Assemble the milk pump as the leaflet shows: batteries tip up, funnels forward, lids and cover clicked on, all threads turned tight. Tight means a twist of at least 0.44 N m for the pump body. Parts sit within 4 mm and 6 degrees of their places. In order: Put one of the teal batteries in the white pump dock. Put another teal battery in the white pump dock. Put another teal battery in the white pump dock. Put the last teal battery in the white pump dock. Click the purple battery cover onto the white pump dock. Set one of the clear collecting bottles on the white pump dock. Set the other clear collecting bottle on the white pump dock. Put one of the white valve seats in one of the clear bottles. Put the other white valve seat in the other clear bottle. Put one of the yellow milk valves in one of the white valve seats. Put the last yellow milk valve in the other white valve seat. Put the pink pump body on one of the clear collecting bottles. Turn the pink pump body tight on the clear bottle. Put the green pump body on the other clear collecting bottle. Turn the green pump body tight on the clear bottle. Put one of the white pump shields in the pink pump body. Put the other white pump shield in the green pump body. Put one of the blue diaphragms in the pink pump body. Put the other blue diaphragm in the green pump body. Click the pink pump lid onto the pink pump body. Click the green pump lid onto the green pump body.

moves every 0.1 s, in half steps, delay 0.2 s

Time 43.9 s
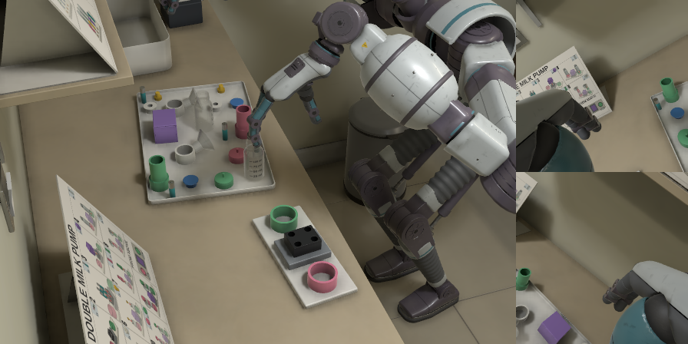C540 R459719679500600499409499458119t521486652i530630654m506630655e474707798 L509742580501600500591499542119t522514652i530370654m506370654e619741537

hold
Ri499500500m500498500
Ri497500500m500476498
Ri494500500m501446482
Ri493500499m502433454
Rm502451448
Rm502479463
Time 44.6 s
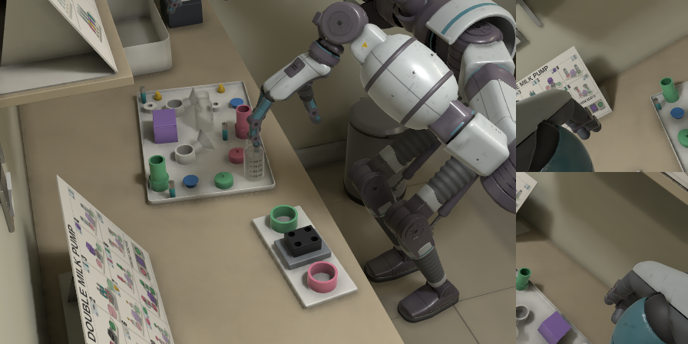C540 R459719679500600499409499458095t521486652i524628654m507576635e474707798 L509742580501600500591499543119t522514652i530370654m506370654e619741537

hold
Rm501498492
Rm500500494
Li499500500m500502500
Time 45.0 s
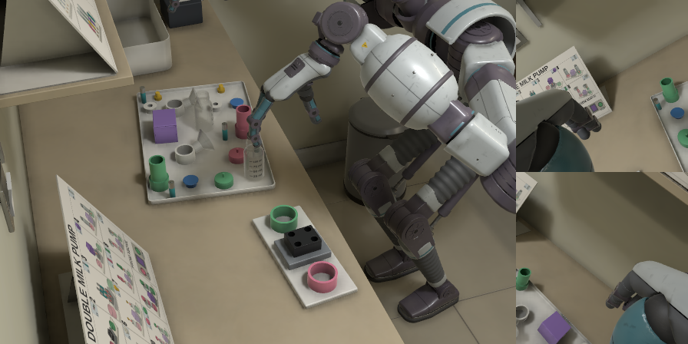C540 R459719679500600499409499458083t521486652i522625654m509554597e474707798 L509742580501600500591499543119t522514652i530370654m506370654e619741537

Li497500500m500524498
Li495500500m500554482
Li493500499m502567454
Lm503548448
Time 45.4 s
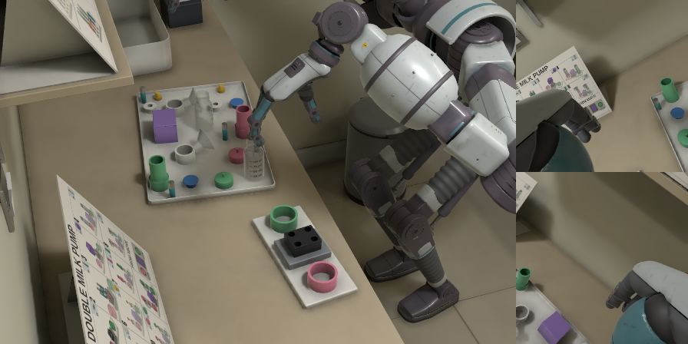C540 R459719679500600499409499458084t521486652i522625654m508555593e474707798 L509742580501600500591499542109t522514652i527370653m506397651e619741537

Lm502521463
hold
Lm500502492
Lm500501494
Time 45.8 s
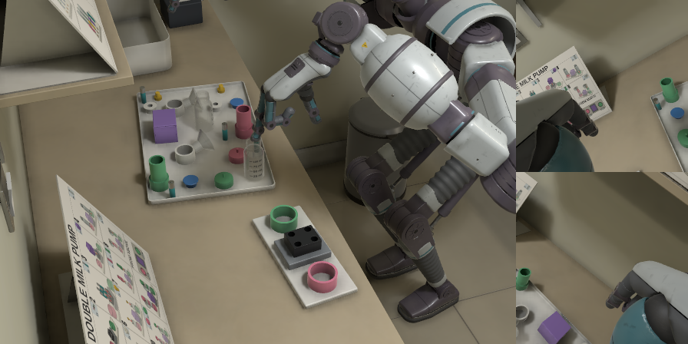C540 R459719679500600499409499458084t521486652i522625654m508555593e474707798 L509742580501600500591499543083t522514652i522374654m508445599e619741537

B500501500
B500504501
B499508501
B499513502
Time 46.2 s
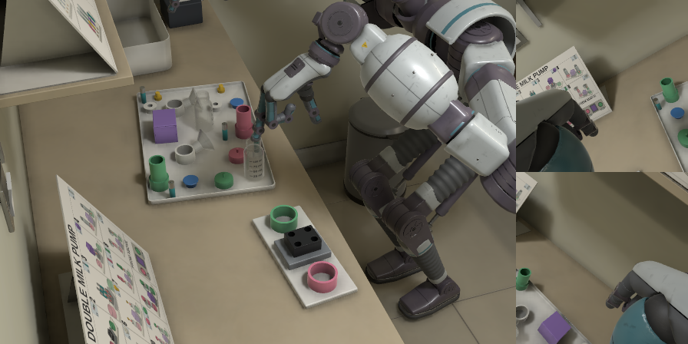C540 R459719679500600499409499458084t521486652i522625654m508555593e474707798 L509742580501600500590499543083t522514652i522374654m508446593e620741537

B499517503
B499520504
B499523504
B498527504
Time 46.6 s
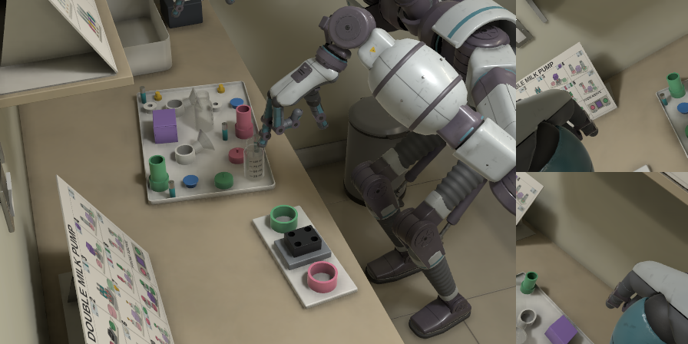C540 R463719671500600499410499457084t521486652i522625654m508555593e477707790 L514742573501600500590499543083t522514652i522374654m508446593e624741531

B498530505
B498532505
B498534506
B497536506
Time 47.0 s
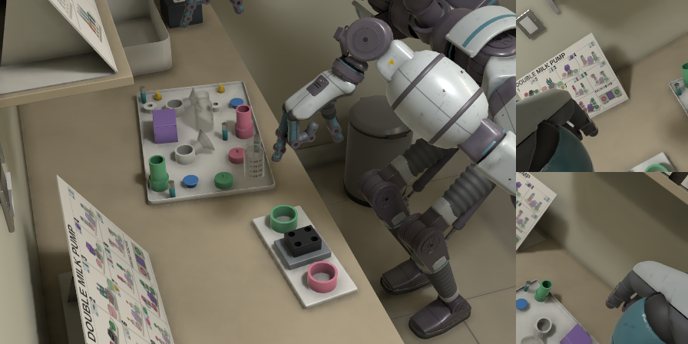C540 R470719658500600499410499456084t521486652i522625654m508555593e482707777 L522742560501600500589499545083t522514652i522374654m508446593e633741520

B497537506
B498538506
B498538506
B497538506
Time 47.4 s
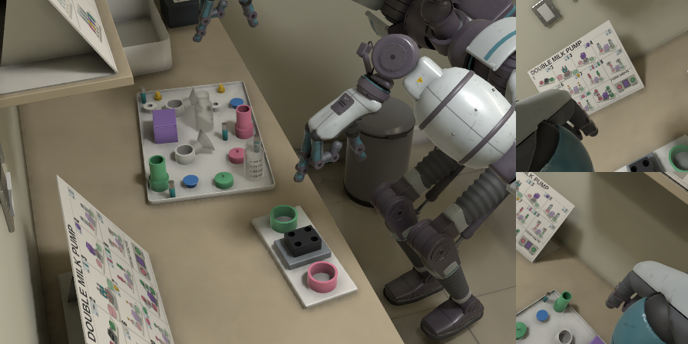C540 R479719641500600499411499454084t521486652i522625654m508555593e488707760 L533742544501600500589499546083t522514652i522374654m508446593e644741506

B497538507
B498537507
B498535506
B498533505
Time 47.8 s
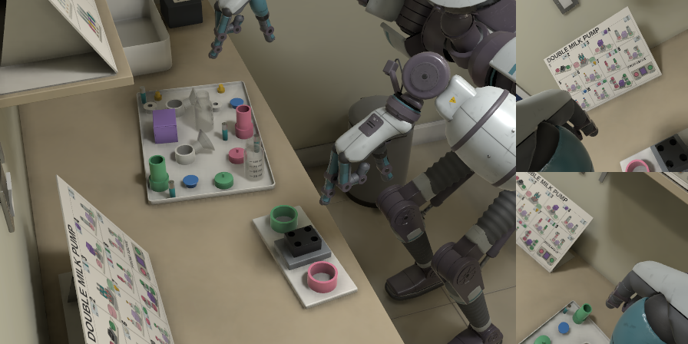C540 R488719623500600499412499453084t521486652i522625654m508555593e496707743 L544742528501600500588499548083t522514652i522374654m508446593e657741492

B498530505
B498528505
B498525504
B498522503
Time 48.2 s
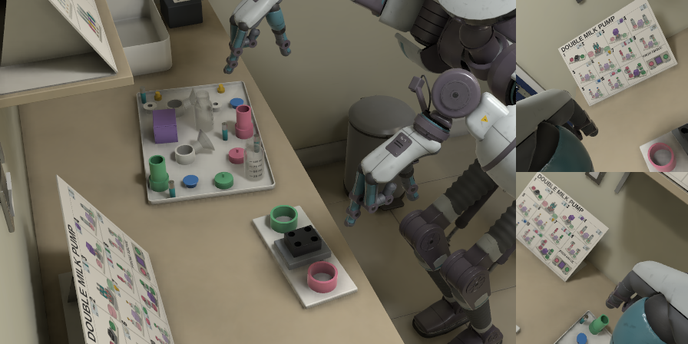C540 R496719609500600500413499451084t521486652i522625654m508555593e502707729 L554742515501600500587499549083t522514652i522374654m508446593e667741480

B499518503
B499514503
B500510502
B500506501
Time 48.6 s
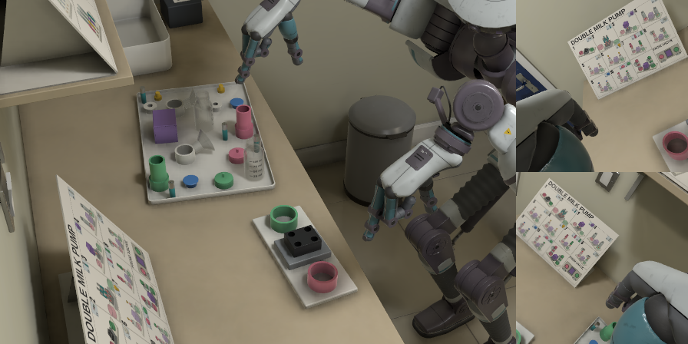C540 R501719601499600500413499451084t521486652i522625654m508555593e506707721 L560742507501600501586499550083t522514652i522374654m508446593e673741474

hold
hold
hold
R500496500 L500496500
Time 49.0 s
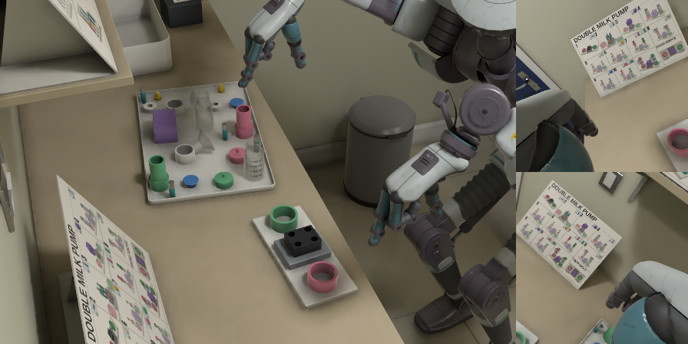C540 R502719599500600500413499450084t521486652i522625654m508555593e506707719 L561742505501600500586499550083t522514652i522374654m508446593e674741472

R502486500e492508490 L502486500e488506500
R502472500e488506484 L502472500e482504502
R502460500e492492484 L500460500e482492504
R502452500500500502500e496478484 L500452500e482480504
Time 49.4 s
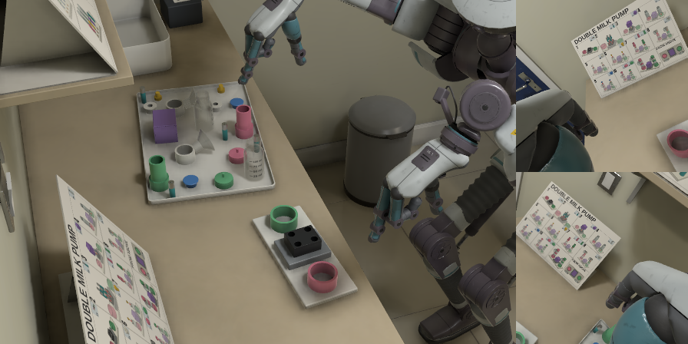C540 R502715599500600499413499450084t521486652i522625654m508555593e505708718 L561739506500600501586499550083t522514652i522374654m508446593e672741473

R502444500e496474484 L502444502e478478504
R500444500e498470486 L500442500e480474504
R500452500e500468490 L500452500e486472504
R500456500e502466492 L500456500498500500500e490472504
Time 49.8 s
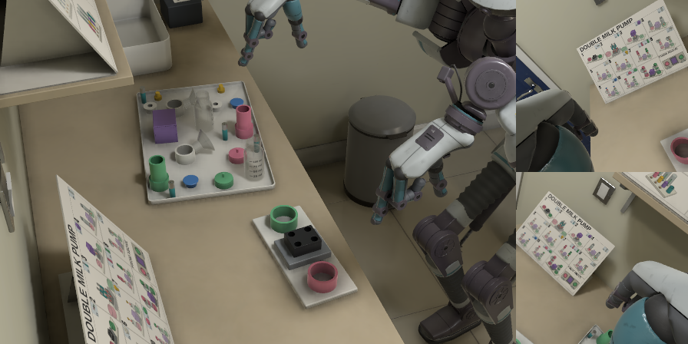C540 R502703600499600499413498450084t521486652i522625654m508555593e504702714 L561727506500600501587499550083t522514652i522374654m508446593e667736474

R500458500e502468494 L500460500e492472504
R500460500e502470494 L500460500500500500500e492472504
R500462500e502470496 L500462500e494474504
R500460500e502468496 L500458500e492472504
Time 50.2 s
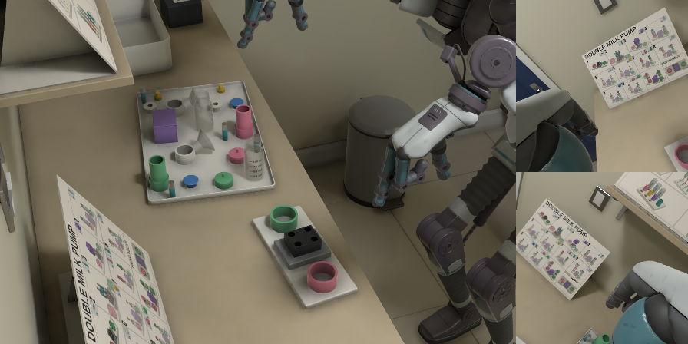C540 R502694600499600499413499450084t521486652i522625654m508555593e505695713 L561718506500600500587500550083t522514652i522374654m508446593e665730474

R500458500e502466496 L498460500e492470504
R500460500e502466496 L498458500e492470504
R500460500e502466496 L500460500e492472506
R498458498e502466496 L500458500e492470506
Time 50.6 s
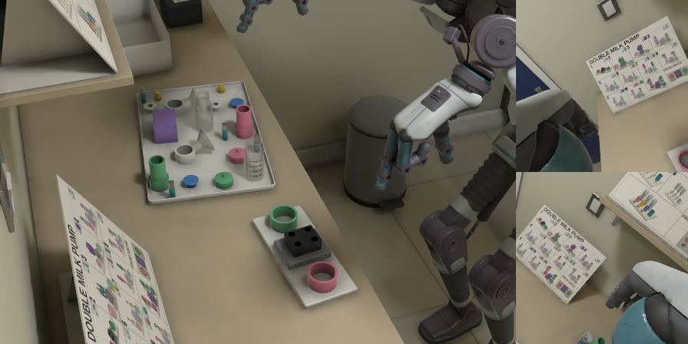C540 R502685600499600499413499450084t521486652i522625654m508555593e505688712 L561709506500600500586500550083t522514652i522374654m508446593e663723475

R498462498e504468496 L500464500e494472506
R498476498e502476498 L498476500e496482506
Re500490498 L498490498e494496506
R498500500500500498500 L498498498e494504504
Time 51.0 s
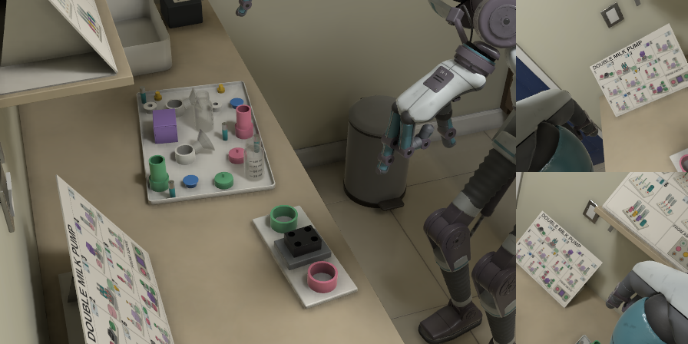C540 R502677599499600499413499450084t521486652i522625654m508555593e506681711 L561701506500600500587500550083t522514652i522374654m508446593e662718477

hold
L500498500500500500500
hold
hold
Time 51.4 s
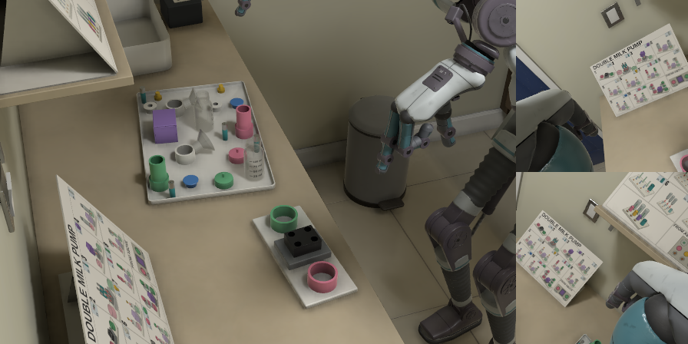C540 R502678599500600499413500450084t521486652i522625654m508555593e505682711 L560701505501600500586499550083t522514652i522374654m508446593e661719477

hold
R502500498
R504502496498500498500
R506504496498502494500
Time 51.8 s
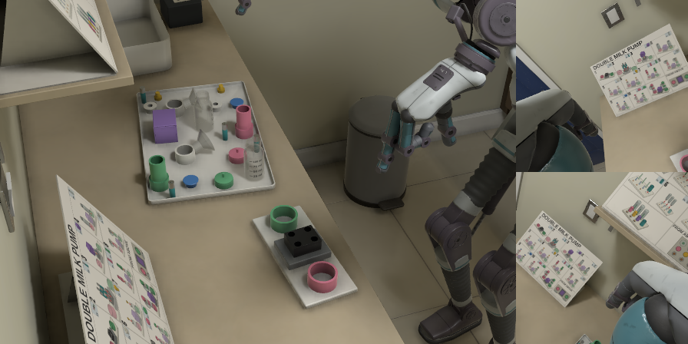C540 R502678599500600499413499450084t521486652i522625654m508555593e505681711 L561701505500600500586499550083t522514652i522374654m508446593e662719477

R508506496496502490500e502496504
R512506492494502488500e502496506
R516506492492504486500e502498506
R520510490490506484500e502500508
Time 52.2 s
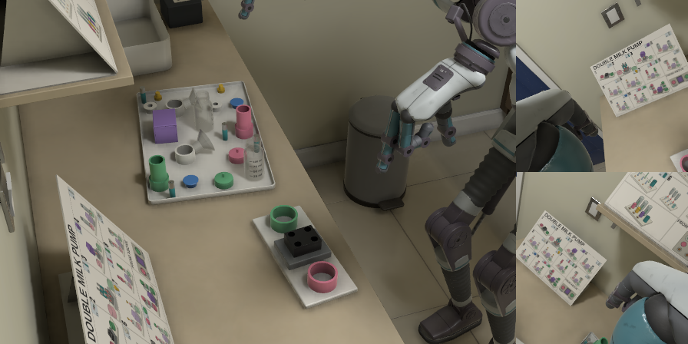C540 R504679598506600496413504451084t521486652i522625654m508555593e506681712 L561701505500600500586500550083t522514652i522374654m508446593e662718477

R522510488490506480500e502500508
R526508486488506476500e504496512
R530512488488508472500e504498514
R532508488488510470500e502502512
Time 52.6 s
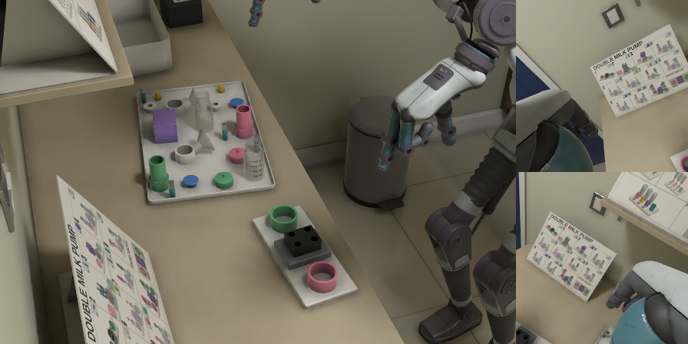C540 R510681595520597488412513455084t521486652i522625654m508555593e506681714 L561701505501600500586499550083t522514652i522374654m508446593e661719477

R534504486488512466500e502502514
R538508486488514462500e504500514
R540504486488516458500e506498522
R540498486488520454500e506498520
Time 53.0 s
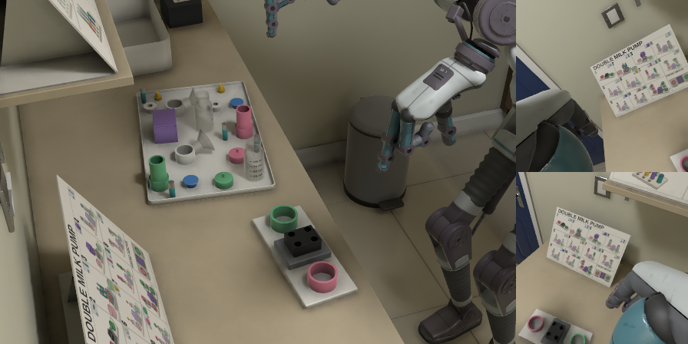C540 R518682591542588477414531461084t521486652i522625654m508555593e507681717 L561701505500600500586500550083t522514652i522374654m508446593e662718477

R540490486488522452500e506498522
R540488488490524448500e506500522 L500500502
R540484488492526442500e506502522
R536478488494528438500e506502520
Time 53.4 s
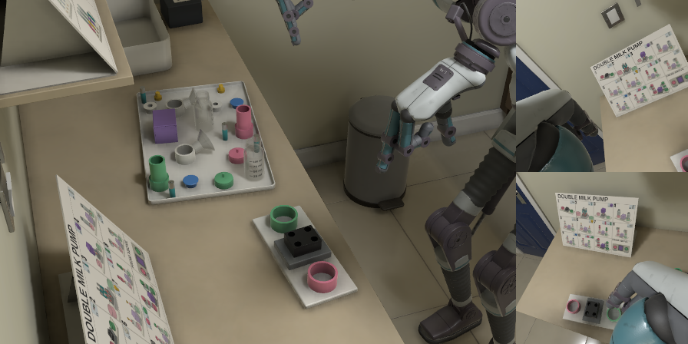C540 R528681588565566462424558470084t521486652i522625654m508555593e508681721 L561701506500600500586500550083t522514652i522374654m508446593e662718477

R532472488496530436500e506504520
R528468488498532432500e508502526
R522462490502534428500e508504528
R514454492504534424500e508502524
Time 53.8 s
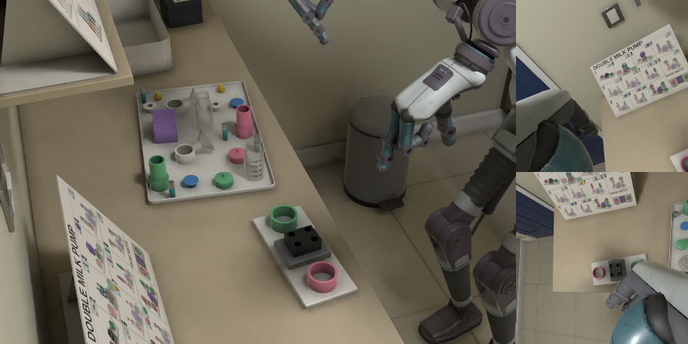C540 R537674584578530444454587482084t521486652i522625654m508555593e509681726 L560702506501600500586499550083t522514652i522374654m508446593e661719477

R504454492508534420500e508504524
R494452492510534418500e510502526
R484452494514534414500e510504528
R476450496516534410500e512502530
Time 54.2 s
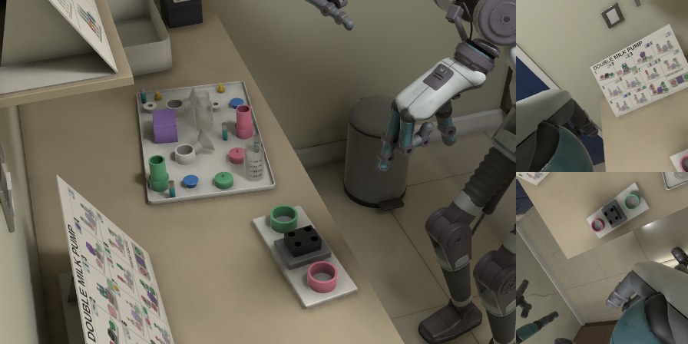C540 R538662581566490425507599493084t521486652i522625654m508555593e511681731 L561701506500600500586500550083t522514652i522374654m508446593e662719477

R466452496518532406500e512502530
R456456492518532404500e510506526
R452458482512534410500e508508522
R458474468502534430500e502512510
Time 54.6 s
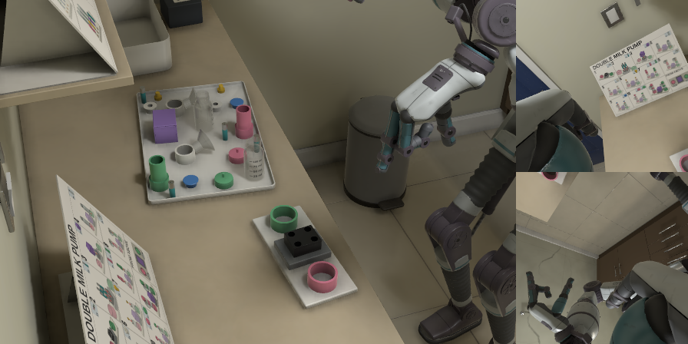C540 R529650579528467410569573495084t521486652i522625654m508555593e514681737 L561701506500600500586500550083t522514652i522374654m508446593e661719477

R468486458494532454500e498510502
R476494458492532470500e496508494 L500500498
R482500460490532476500
R482498466490532480500
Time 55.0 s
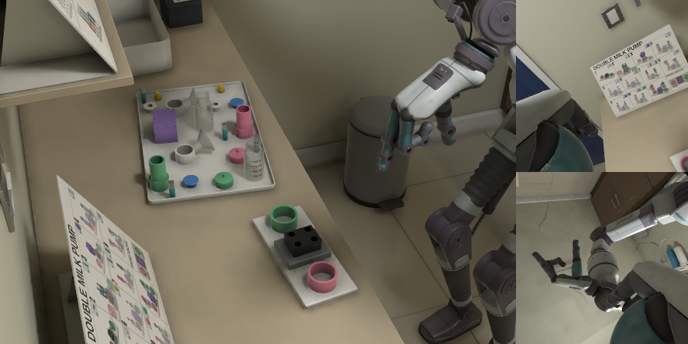C540 R520646571491462408588540475084t521486652i522625654m508555593e514683737 L561701506501600500586499550083t522514652i522374654m508446593e662719477

R480502474490532480500
R478506480492532480500
R476506486492534478500
R476498492490532474500
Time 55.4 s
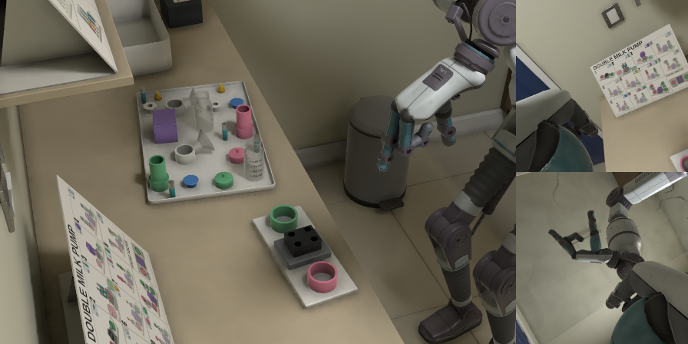C540 R514646565464460416585523453084t521486652i522625654m508555593e512685735 L560701506501600500586499550083t522514652i522374654m508446593e661719477

R474490500490530466500
R472478510490528456500
R472466518488526446500e494502488
R474464524486522438500e494504486
